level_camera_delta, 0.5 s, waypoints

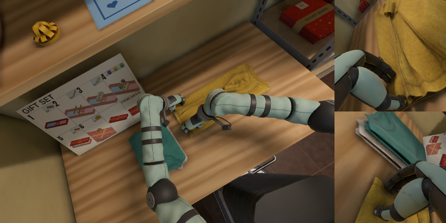R -1 639 158, -3 100 0, -95 -3 -30, 32, tips 12 16 105, 18 60 105, 4 61 105. L -62 639 265, 2 100 2, -75 3 -66, 33, tips 12 -15 104, 17 -61 105, 3 -60 105. Base. Camera 655, -16 92 35, 99 17 0

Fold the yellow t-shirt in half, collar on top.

R506504502500500500483t501509500i500491500m500491500 L505504504500500499478t500495500i500506500m500509500 B500500500
